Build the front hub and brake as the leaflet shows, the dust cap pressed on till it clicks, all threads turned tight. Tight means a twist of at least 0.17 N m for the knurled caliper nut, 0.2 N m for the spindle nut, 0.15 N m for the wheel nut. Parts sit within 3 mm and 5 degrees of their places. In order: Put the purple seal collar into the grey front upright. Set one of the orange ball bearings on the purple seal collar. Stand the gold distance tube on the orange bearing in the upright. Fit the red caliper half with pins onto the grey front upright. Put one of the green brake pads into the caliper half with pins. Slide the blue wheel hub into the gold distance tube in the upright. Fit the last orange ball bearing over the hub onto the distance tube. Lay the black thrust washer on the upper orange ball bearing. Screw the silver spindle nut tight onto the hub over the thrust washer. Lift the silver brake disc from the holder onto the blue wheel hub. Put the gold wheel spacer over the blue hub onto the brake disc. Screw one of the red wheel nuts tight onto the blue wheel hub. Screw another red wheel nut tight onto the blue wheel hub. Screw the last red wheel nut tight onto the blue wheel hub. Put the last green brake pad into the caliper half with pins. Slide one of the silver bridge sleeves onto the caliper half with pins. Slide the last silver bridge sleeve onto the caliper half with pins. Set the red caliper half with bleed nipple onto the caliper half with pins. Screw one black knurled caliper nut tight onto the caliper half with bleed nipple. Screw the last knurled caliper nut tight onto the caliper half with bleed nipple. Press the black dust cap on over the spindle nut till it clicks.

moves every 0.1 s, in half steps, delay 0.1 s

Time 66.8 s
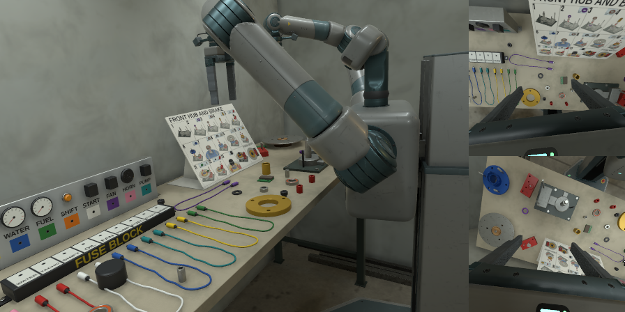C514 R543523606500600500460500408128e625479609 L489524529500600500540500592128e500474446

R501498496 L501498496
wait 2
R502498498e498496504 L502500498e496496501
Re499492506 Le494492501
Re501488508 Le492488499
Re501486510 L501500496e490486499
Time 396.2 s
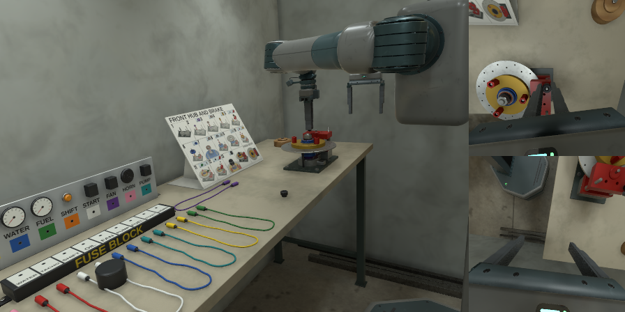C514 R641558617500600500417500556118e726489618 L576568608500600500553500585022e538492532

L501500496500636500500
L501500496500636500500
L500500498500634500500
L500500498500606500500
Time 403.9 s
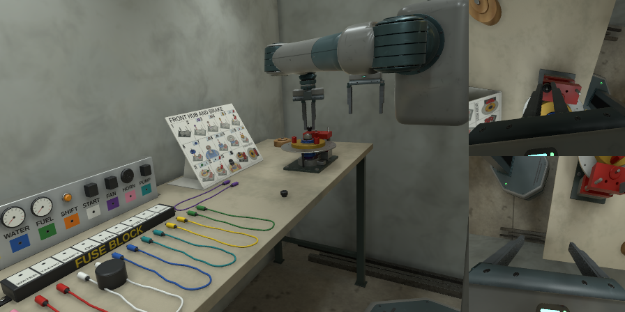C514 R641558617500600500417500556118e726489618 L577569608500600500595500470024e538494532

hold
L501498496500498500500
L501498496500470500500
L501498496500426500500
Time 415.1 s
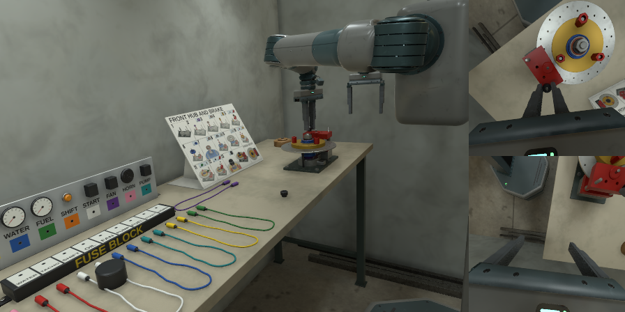C514 R641558617500600500417500556118e726489618 L577569608500600500409500458022e539487533

L500498498500636498500
L500498498500636498500
L500498498500636498500
L500498498500636498500
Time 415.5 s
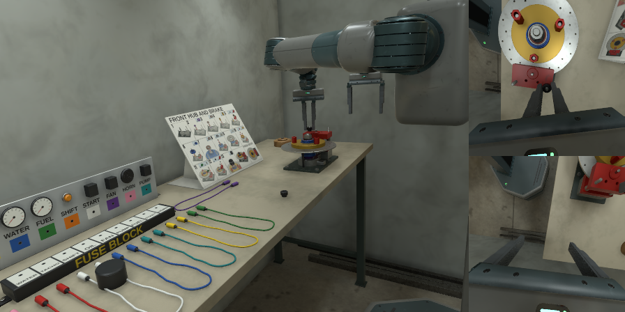C514 R641558617500600500417500556118e726489618 L577569608500600500408500539022e539490532

L500498498500636498500
L500498498500636498500
L500498498500636498500
L500498498500638500500
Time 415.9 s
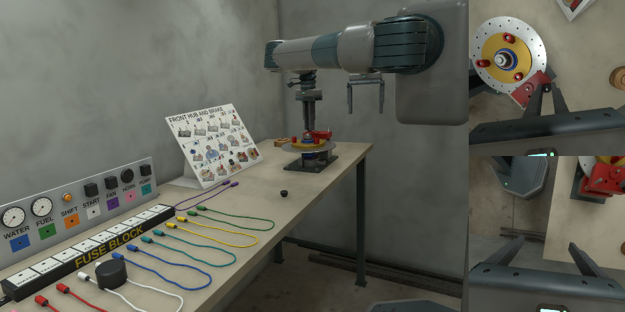C514 R641558617500600500417500556118e726489618 L576569608500600500468500595022e539491532

L500498498500638500500
L500498498500636500500
L500498498500630500500
L500498498500616500500
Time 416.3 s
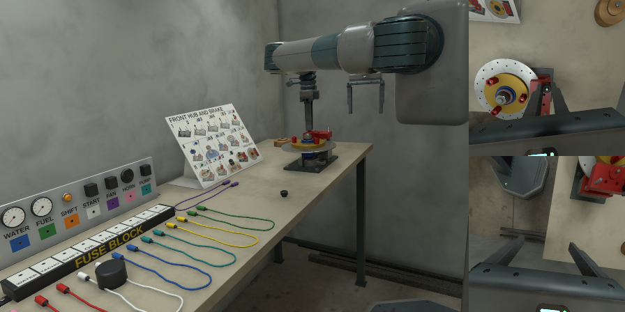C514 R641558617500600500417500556118e726489618 L576569608500600500549500587022e538493532

L500498498500600500500
L502498496500590500500
L502498496500588500500
L501498496500588500500
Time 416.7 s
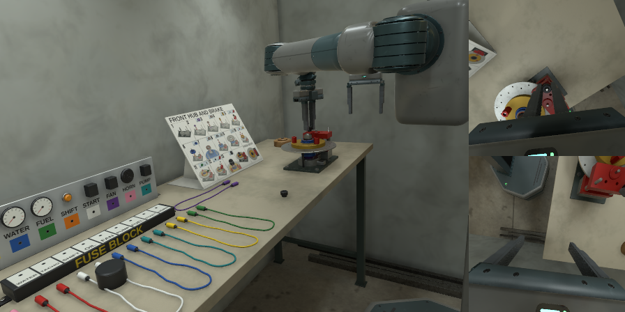C514 R641558617500600500417500556118e726489618 L576569608500600500592500540022e538493532

L501498496500580500500
L501498496500552500500
hold
hold
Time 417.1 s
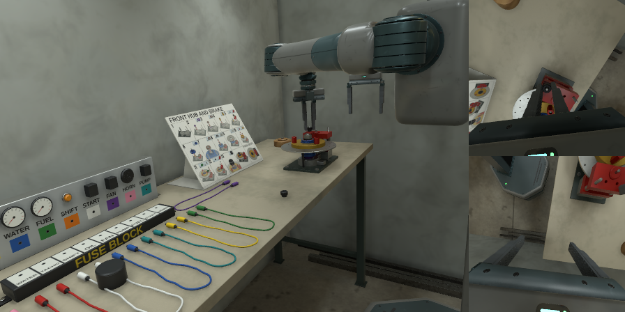C514 R641558617500600500417500556118e726489618 L577569608500600500600500494022e538494532

hold
L500498498500502500510
L500498498500502500508
hold
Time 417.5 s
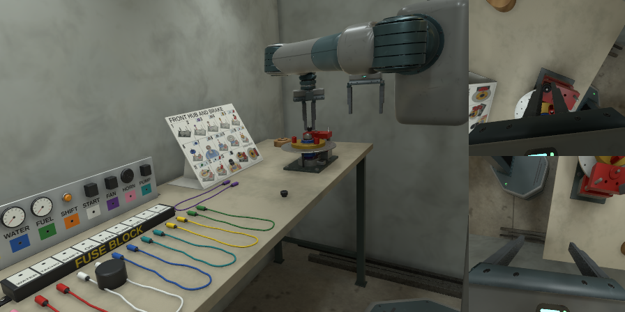C514 R641558617500600500417500556118e726489618 L577569608500600500600500492032e538494532

hold
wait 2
R486500482500494500460 L499478496
R472500466500486500460 L495458493502498500500
R449502443500476500460 L470442480502494500500
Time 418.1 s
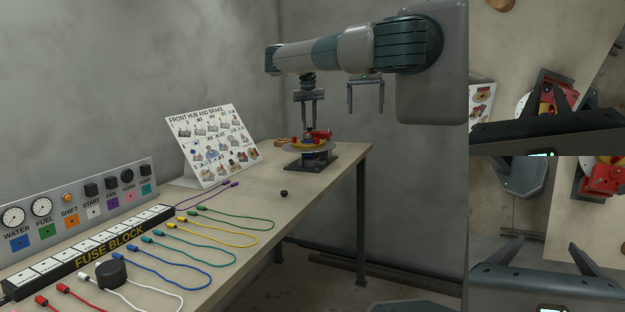C514 R641558617500600500417500556118e725489618 L577568608500600500600500491030e539494532

R431504425500468500460e415480538 L442444462500488498500
R419506411500462500464e396476541 L414460445500482498500
R413506404500460500500 L397478435500480500500e415482439
R412506402500458500500 L390494430500478500500e414490433
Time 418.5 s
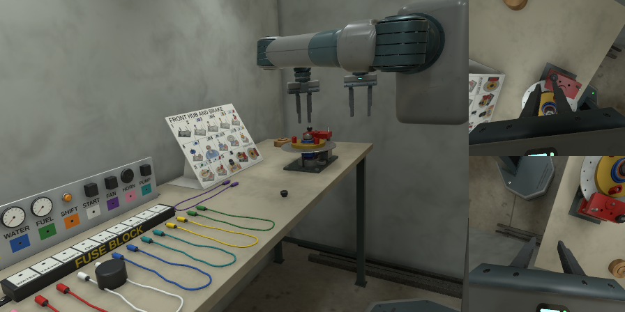C514 R630559605500600500408500540042e712486624 L568559603500600500600500497030e530488527

R412504402500458500500 L388494429498478500500
R412506402500458502500 L390496430498478500500
R412508402498458502500 L388496427498478500500
R412508402498458502500 L388496427500478500500
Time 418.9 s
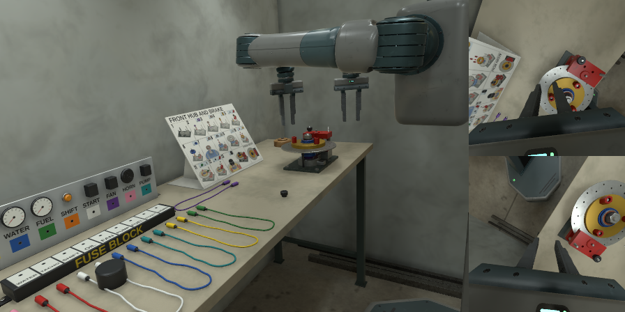C514 R614560588500600501401500515042e687483630 L549559591500600500599500511030e514486513

R410508402498458500500e340498494 L386496427500478500500
R412508400500458500500e339498484 L388496429500478500500
R412508402500458500500e342496472 L388498429498478500500
R412508402500458502500 L388498429498478500500
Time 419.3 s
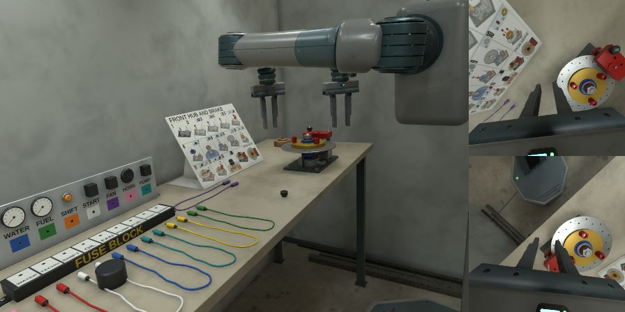C514 R598562571501600500401501489042e658482629 L528558579500600501597500524030e501485497

R412510402500458502500 L390498430498478500500
R412512402500458502500 L394496432500480500500
R412514402500458502500e368512441 L401496437500482502500
R413518404498458502500 L420496449500484502500
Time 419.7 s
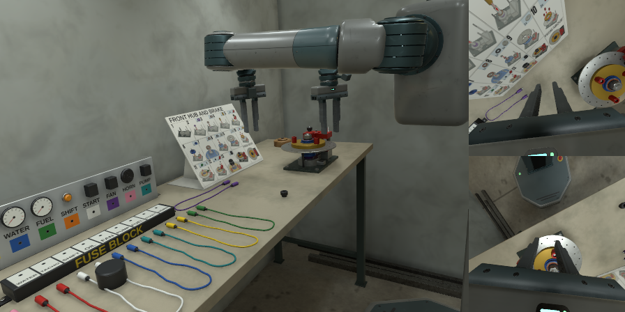C514 R583564554500600501407501464042e631483621 L509558567501600500593499537030e493486483

R415522407498458500500 L442496462500488502500
R417528409500460500500 L470496480
R417532409500460502500 L489498491
R417536409500460502500
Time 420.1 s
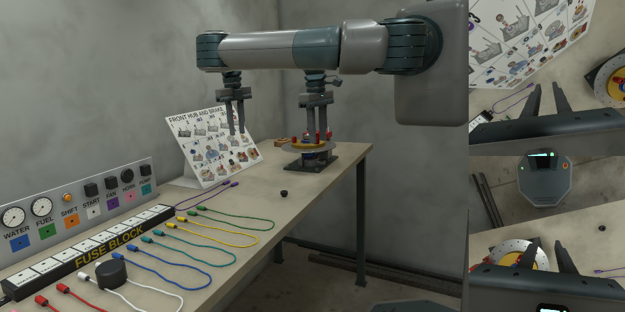C514 R567568537501600500419501441042e609486608 L497558559500600500590500544030e490486474

R417538409500460502500e412532416
R417538409500460502500e418530413 L502498500
R417538409500460502500e423530408
R417538409500460502500
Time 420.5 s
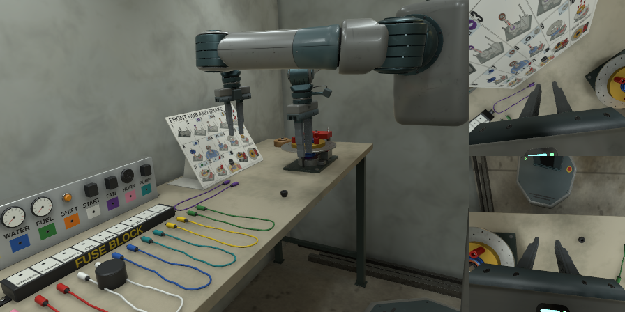C514 R552575521501600501436501423042e592492592 L496558559500600500590500544030e490486474

R419538411500460502500
R422540416499462504500
R431540425498466504500
R452542448498476502500
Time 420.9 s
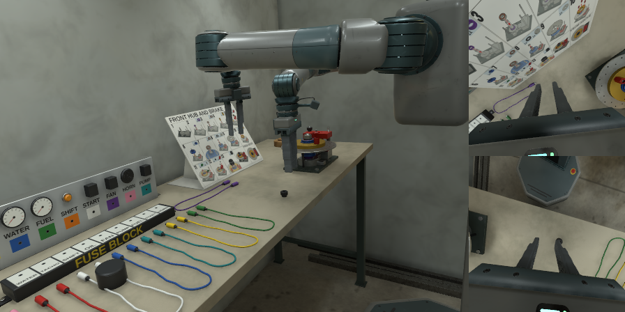C514 R537582504501600501457501410042e580497574 L496558559500600500590500544030e490486474

R475540475500488502500
R493530493
hold
R502502500500500502500
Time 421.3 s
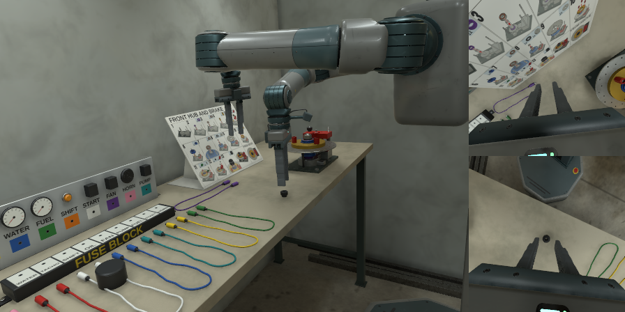C514 R530590497501600501467501406042e576503566 L496558559500600500590500544030e490486474

hold
hold
hold
L504498501
R504498502 L506498503
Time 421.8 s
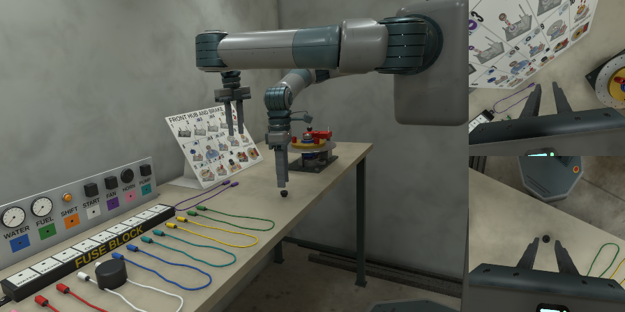C514 R530590497500600500467500406042e576503566 L496558559500600500590500544030e490486474

hold
R504498502
hold
hold
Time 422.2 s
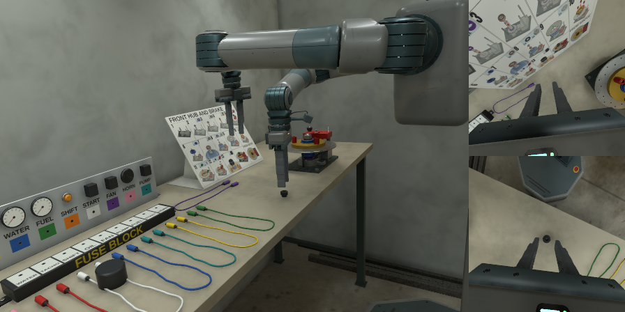C514 R530590498500600500467500406042e576503566 L496558559500600500590500544030e490486474

hold
R504516501
R504534501
R504546501
R502544500
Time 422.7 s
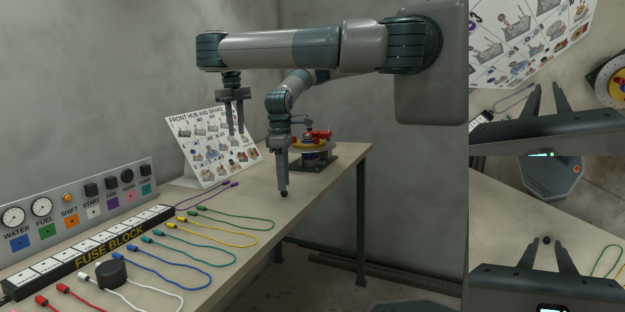C514 R531594498500600500467500406042e576505566 L496558559500600500590500544030e490486474

R502530498
hold
R504502501
hold
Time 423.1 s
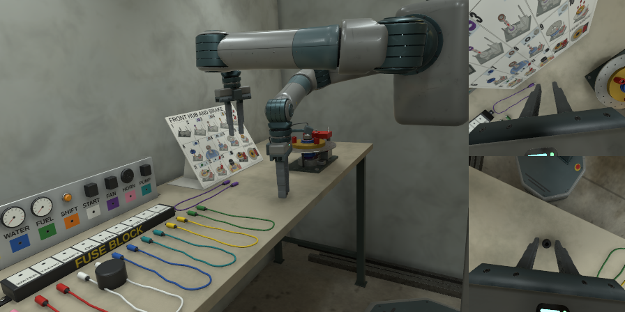C514 R531599498500600500467500406042e577509565 L496558559500600500590500544030e490486474

hold
R502498500498500500460
R502498500498500500460
R502498500500500500460
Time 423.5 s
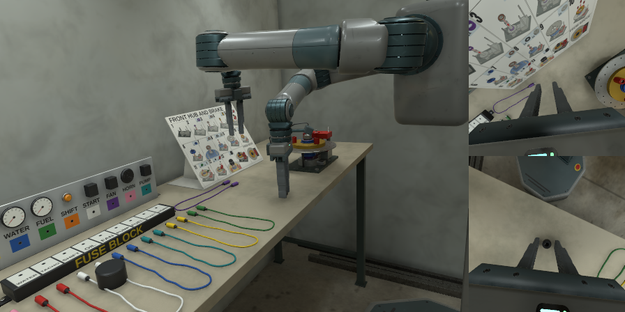C514 R531599498500600500467500406025e577509565 L496558559500600500590500544030e490486474

hold
R502494500
R502478500
R502456500
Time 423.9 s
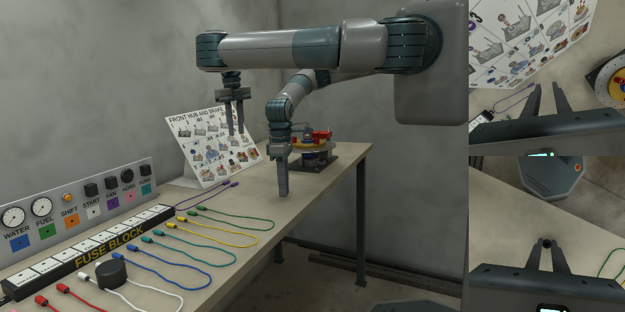C514 R531599498500600500467500406022e577509565 L496558559500600500590500544030e490486474

R506424503
R511402509
R527404538
R546422566
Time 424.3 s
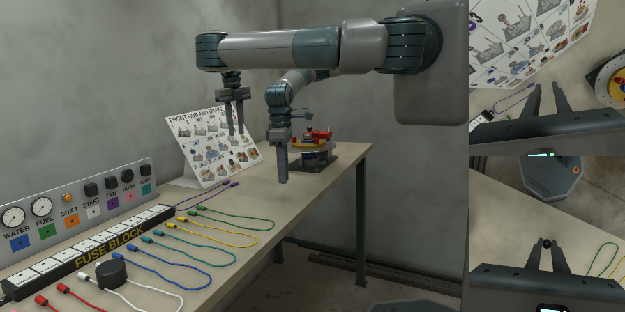C514 R531586499500600500467500406022e577502567 L496558559500600500590500544030e490486474

R561444590
R570458604
R573466606
R573468608
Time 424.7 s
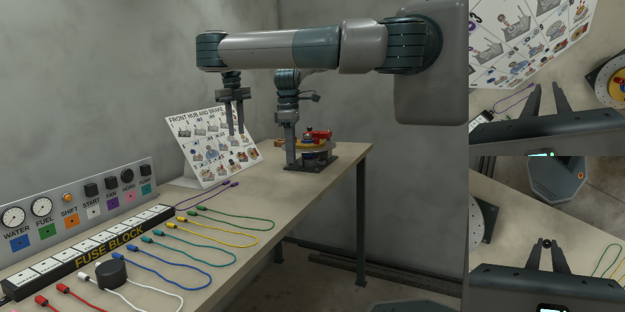C514 R541576515499600500467500406022e585493583 L496558559500600500590500544030e490486474

R573470606
R573468606
R573468608
R573470608e604476584
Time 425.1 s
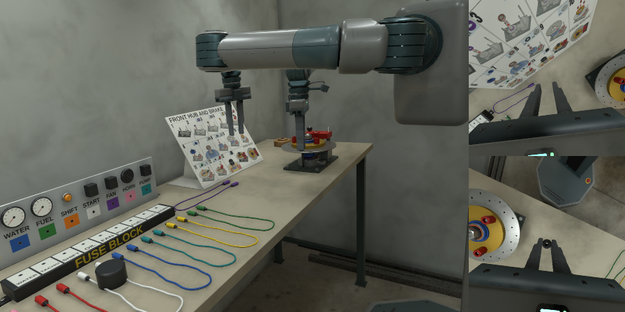C514 R554571534499600500467500406022e600489600 L496558559500600500590500544030e490486474

R573470608e607474576
R573472606
R573474606
R573476608
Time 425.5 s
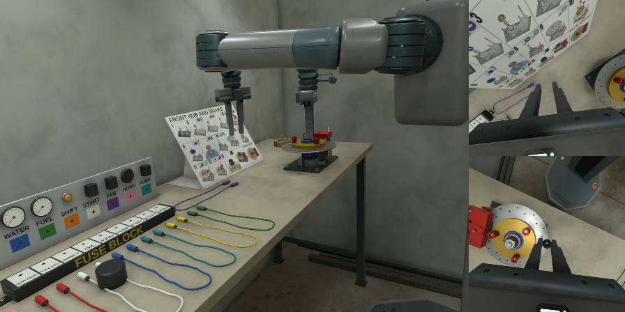C514 R566566553499600500467500406022e619484615 L497558559500600500590500544030e490486474

R575478610
R575480610e627490544
R575484608
R571486606
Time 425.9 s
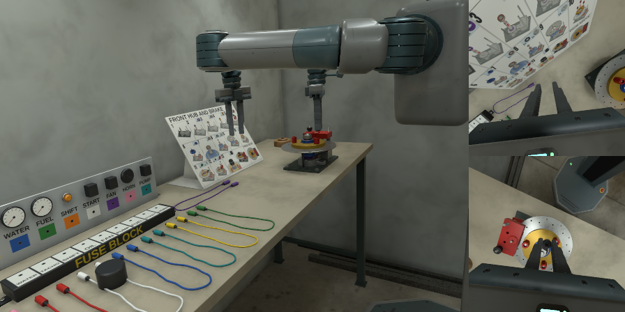C514 R577562571500600500467500406022e642483625 L497558559500600500590500544030e490486474

R570488602
R565492595
R553498577 L502498498
R538506553e556508505
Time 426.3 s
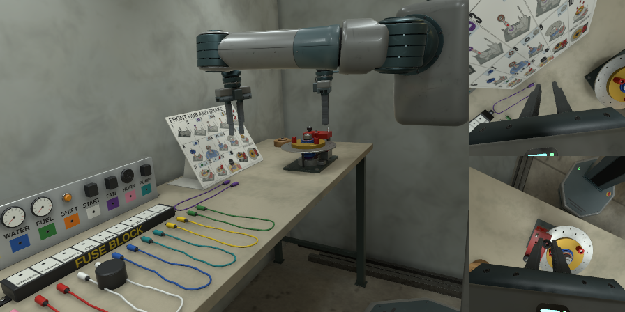C514 R591560591500600500467500406022e664483630 L497558559500600500590500544030e490486474

R519506529e524500501
hold
hold
hold
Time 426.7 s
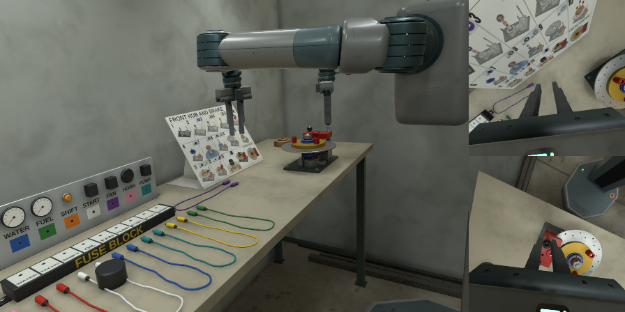C514 R594562597500600500467500406022e671484630 L497558559500600500590500544030e490486474

R502498496
R502500496
R502506496
R501514494
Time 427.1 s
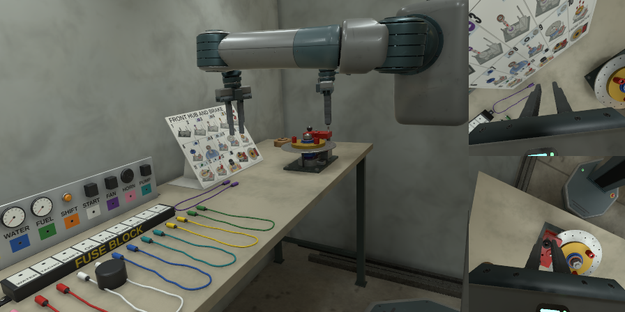C514 R594562597500600500467500406022e671484630 L497558559500600500590500544030e490486474

R501520494 L500498498
R501524496
R502524496
R502524498
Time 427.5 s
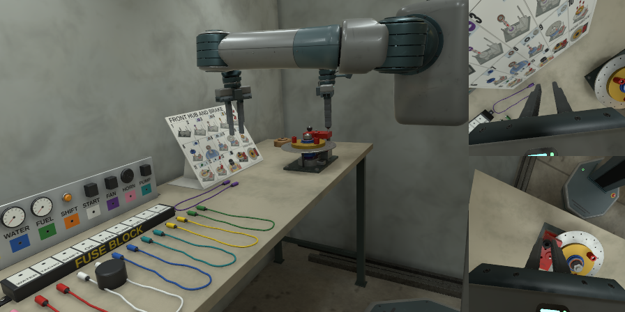C514 R594566596500600500467500406022e671486631 L497558559500600500590500544030e490486474

R502516498500500500500
hold
hold
R502502498500548500500
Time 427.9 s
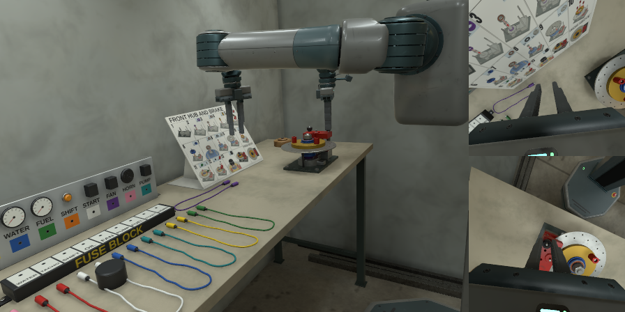C514 R594568596500600500467500406022e671487631 L497558559500600500590500544030e490486474

R502502498500596500500e494502499
R502502498500630498500
R502502498500638498500
R502502498500640500500e494502499
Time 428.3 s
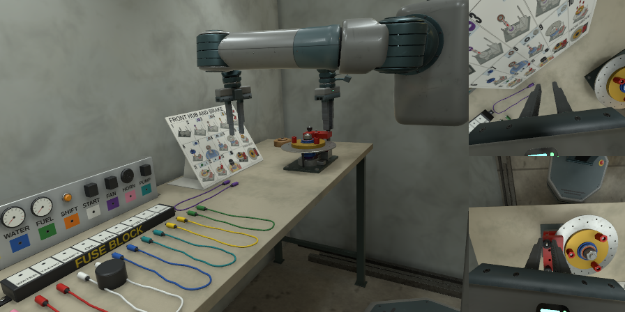C514 R594568596500600500422500437022e671487631 L497558559500600500590500544030e490486474

R502502498500642500500
R502502498500642500500
R502502498500642500500e494502499
R502502498500642500500
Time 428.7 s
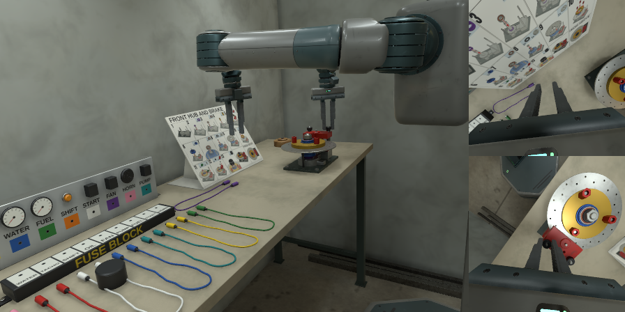C514 R594568596500600500402500518022e671488631 L497558559500600500590500544030e490486474

R502502498500642500500
R502502498500642500500e494502499
R502502498500642500500
R502502498500642500500
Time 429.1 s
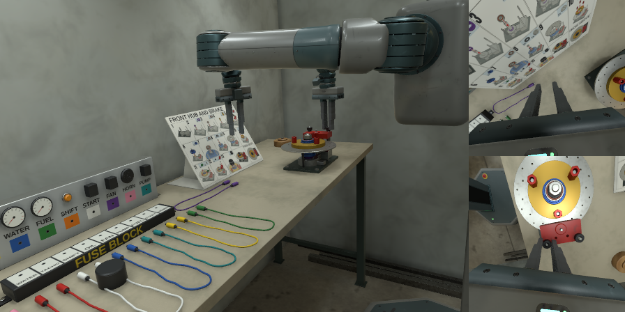C514 R594568596500600500440500580022e671488631 L497558559500600500590500544030e490486474

R502502498500640500500e494506499
R502502498500640500500
R502502498500642500500e496498499
R502502498500642500500
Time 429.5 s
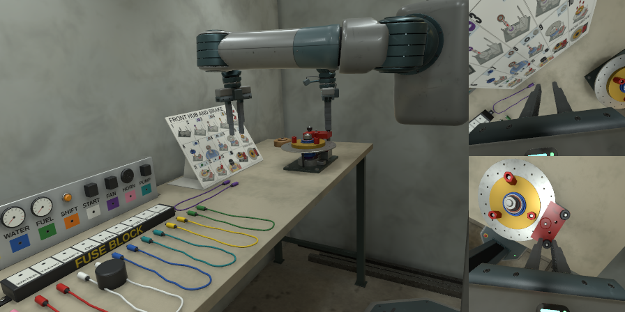C514 R594568596500600500522500598022e671488631 L497558559500600500590500544030e490486474

R502502498500642500500
R502502498500642500500
R502502498500642500500e494502499
R502502498500642500500
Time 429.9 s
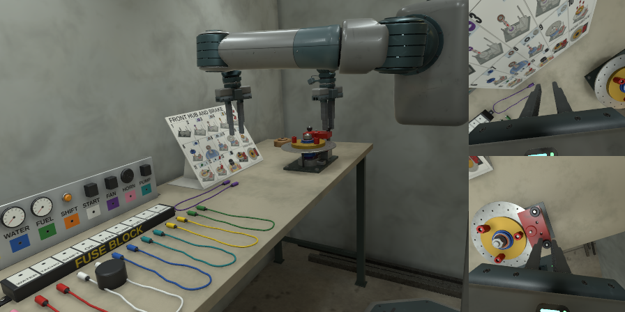C514 R594568596500600500593500537022e671488631 L497558559500600500590500544030e490486474

R502502498500642500500
R502502498500642500500e496500499
R502502498500634500500
R502502498500594500500
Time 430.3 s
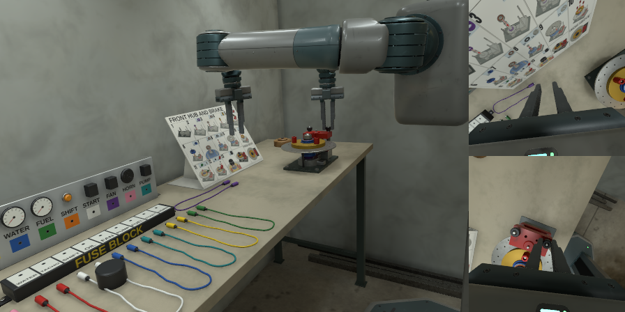C514 R594568596500600500589500454022e671488631 L497558559500600500590500544030e490486474

hold
hold
hold
hold
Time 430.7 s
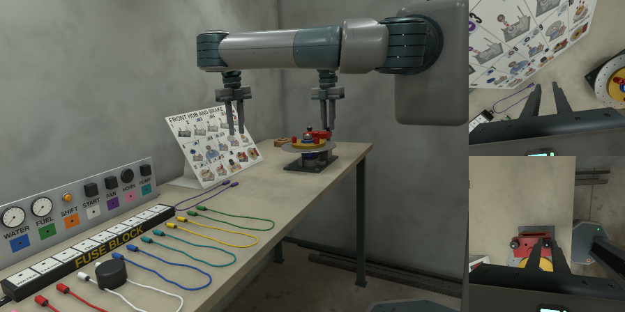C514 R594568596500600500571500429022e671488631 L497558559500600500590500544030e490486474

R502502498500502500510
R502502498500502500508
R500500498500500500500
R500496498
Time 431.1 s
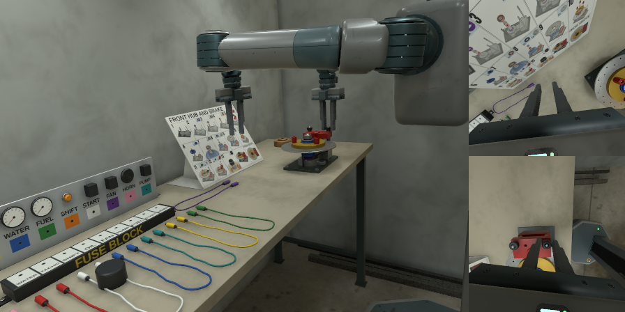C514 R594569596500600500570500429030e671488631 L497558560500600500590500544030e490486474

R500496498500492500500
R500496498500454500500
R500498498500410500500
R500498498500378500500e494498499
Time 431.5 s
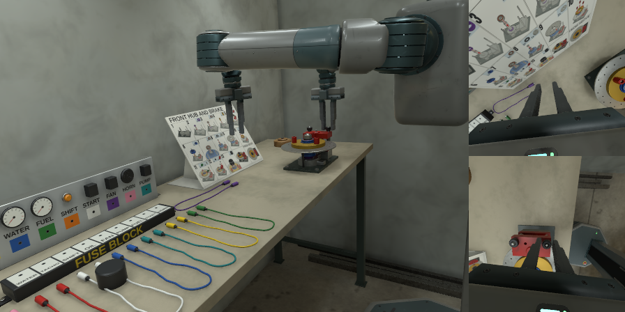C514 R594569596500600500580500440030e671488631 L497558559500600500590500544030e490486474

R500498498500368500500 Le503496508
R502498498500364500500
R502496498500364502500
R502498498500364502500
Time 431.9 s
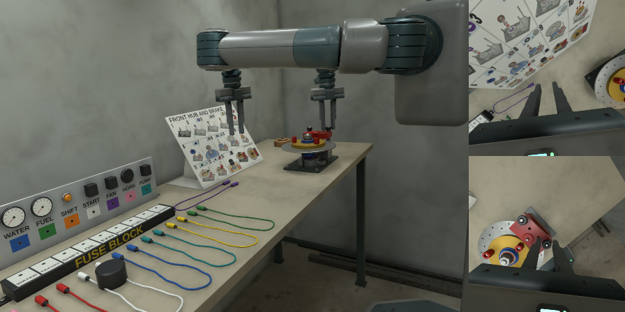C514 R594569596500600500599500517030e670488631 L497558560500600500590500544030e490485474

R500498498500364502500e498498500
R500498498500364500500
R500498498500364500500
R500498498500364500500
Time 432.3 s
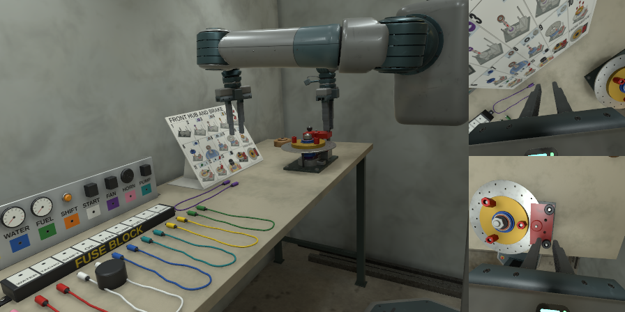C514 R594568596500600500554500584030e671488631 L497558560500600500590500544030e490485474

R500498498500364500500e494498499
R500498498500364500500
R501498496500364500500
R502498496500364500500
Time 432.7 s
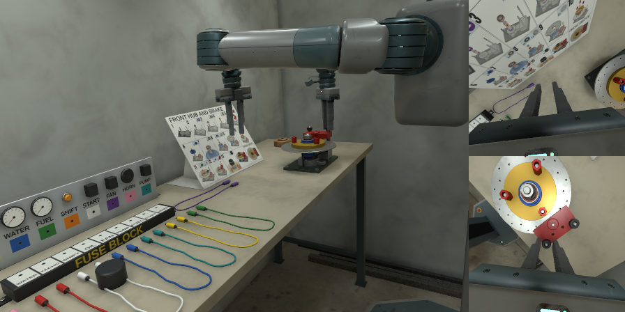C514 R594569597500600500483500599030e670488631 L497558559500600500590500544030e490485474

R502498498500364500500e496498499
R502498498500366502500
R500498498500366500500
R500498498500364500500
